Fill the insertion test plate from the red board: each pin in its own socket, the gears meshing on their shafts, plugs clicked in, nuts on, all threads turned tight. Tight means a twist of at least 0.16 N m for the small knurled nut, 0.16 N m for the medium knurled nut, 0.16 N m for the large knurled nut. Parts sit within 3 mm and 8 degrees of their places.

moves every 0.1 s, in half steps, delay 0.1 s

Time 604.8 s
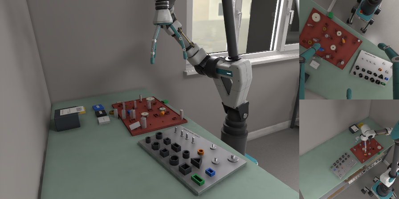C520 R514536482500600500544500410175t500404700i583548700m417548700e525491568

R504498499
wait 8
R501498502
R498498510t500506500i495497500m505497500
R494498518t500512500i490494500m510494500
R491498523t500512500i490494500m510494500
R491498523t500511500i491495500m509495500
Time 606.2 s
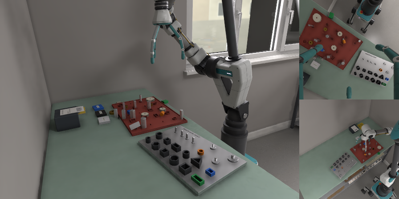C520 R513536483500600500544500410160t500414700i575543700m425543700e524491570

R493498516t500511500i490495500m510495500
Rt500511500i491495500m509495500
Rt500511500i491495500m509495500
Rt500511500i491494500m509494500
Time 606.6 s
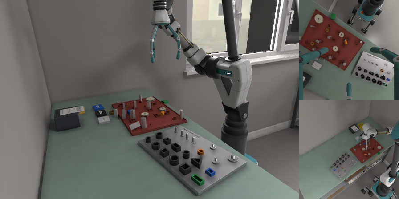C520 R511536486500600500544500410132t500429700i563536700m437536700e523492572

Rt500511500i491494500m509494500
Rt500511500i490494500m510494500
Rt500511500i490495500m510495500
Rt500511500i490495500m510495500
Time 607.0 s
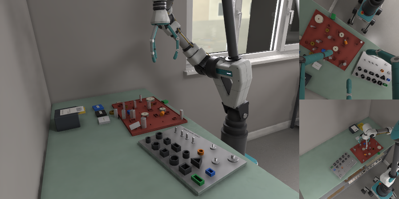C520 R511536486500600500544500410102t500444700i550529700m450529700e523492573

R504496499t500512500i490494500m510494500
R506496498t500512500i490494500m510494500
Rt500512500i490494500m510494500
Rt500512500i489494500m511494500
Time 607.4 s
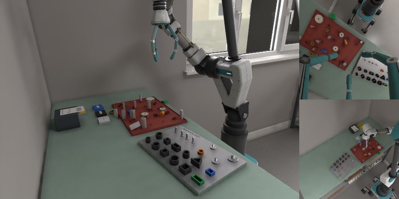C520 R511536486500600500544500410072t500460700i537522700m463522700e523491572

Rt500511500i489494500m511494500
R504498499t500506500i495497500m505497500
Rt500503500i495497500m505497500
Rt500505499i494496499m506496499
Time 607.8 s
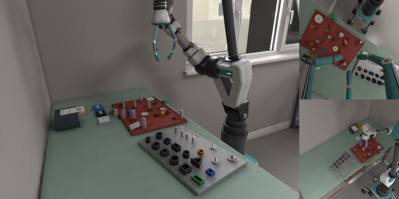C520 R512536486500600500544500410047t500472700i526515700m474515700e523491572

R506492500t500502499i498499499m502499499e478518495
R510476502500500503500t500499500e442548481
R510456502i501501500m499501500e426560468
R507442502e447534472
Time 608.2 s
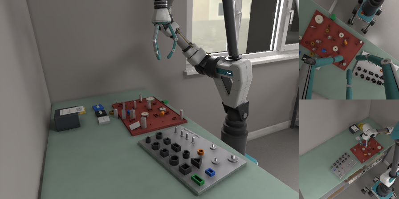C520 R512534486499600500544500410042t500473699i524514699m476514699e521493572

R501440502e479498481
R500454500e499478490
R496476495502500499500e501484492
hold
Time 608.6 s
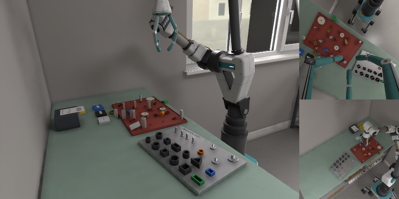C520 R513525487499600500544500410042t500473700i524514699m476514699e515495568

R496500495
hold
hold
hold
B501503499
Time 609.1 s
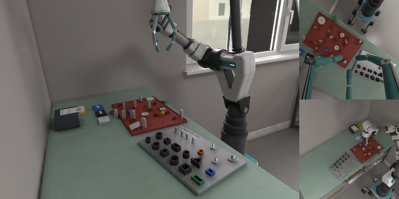C520 R512525486500600500544500410042t500473700i524514699m476514699e515494567

B504512496
B508524492
B512537487
B515548484
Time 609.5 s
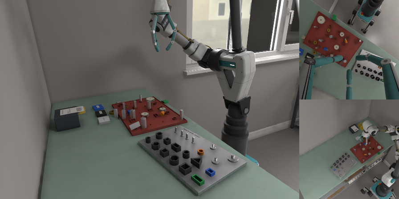C520 R511525484500600499543500410042t500473700i524514699m476514699e516494563

B518556481
B519560479
B520562479
B520560479
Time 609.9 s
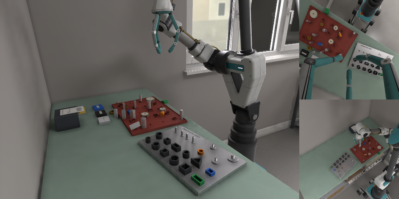C520 R512525465499600500538501408042t500473700i524514699m476514699e521494545

B519556480
B516549483
B513539487
B509528490
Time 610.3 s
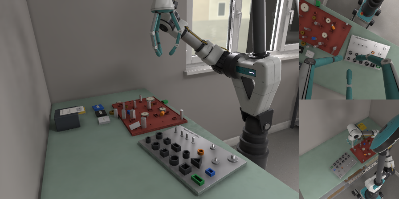C520 R511525447500600500533501406042t500473700i524514699m476514699e525494528

B505516495
hold
hold
hold
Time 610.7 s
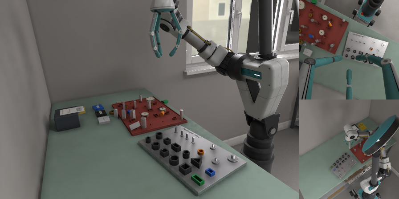C520 R511525440499600501531501405042t500473700i524514699m476514699e525495523

hold
hold
hold
hold
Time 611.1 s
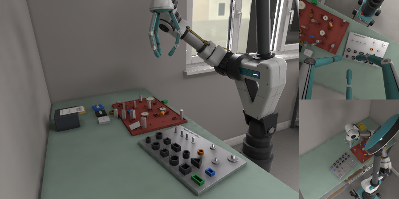C520 R510525442500600500531500405042t500473700i524514699m476514699e525494522

hold
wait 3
R501500496
R498502493496502502500
R494506489493504502500
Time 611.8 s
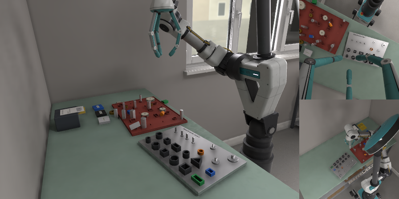C520 R510525442500600500531500405042t500473700i524514699m476514699e526494522

R489510485489508503500
R483512480488510505500e495508517
R480516474483512507500e493510520
R473518470481512507500e493512526
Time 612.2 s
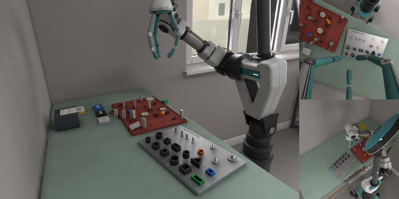C520 R508527439498600496528496404042t500473700i524514699m476514699e525495523

R468520466476514508500e489518530
R461522463471516509500e488518535
R458524457468516509500e488520538
R456522456465516509500e488522543
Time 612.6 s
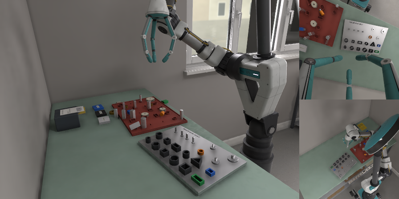C520 R503530434493599484522486403042t500473700i524514699m476514699e524497527

R453522453461516511500e488524546
R452520452458516511500e489526549
R450518450455516511500e489530554
R453514450452514511500e490530556
